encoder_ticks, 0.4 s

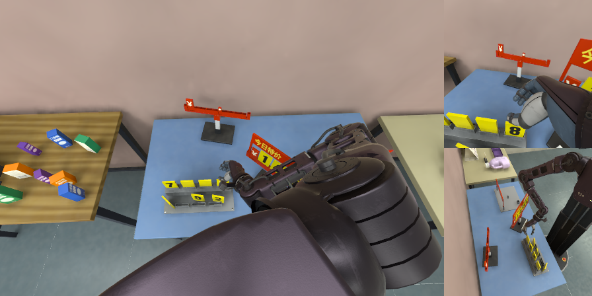R joints 23 55 -94 120 -31 -72 157, 329 -160 202, 37 43 -82, 76 -65 0, 24, tips 12 21 104, 18 58 105, 3 58 105, -10 59 103, -23 60 92. Torso joints 918. Base. Camera 106 -36 853, 42 -24 -87, -50 -87 0
2311,2679,973,3408,1693,1233,3829,24,12,21,104,18,58,105,3,58,105,-10,59,103,-23,60,92,918,0,0,2048

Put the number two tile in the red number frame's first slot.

2122,2659,1058,3378,1553,1237,3853,24,13,21,104,18,58,105,4,58,105,-11,59,103,-23,60,92,919,0,0,2048
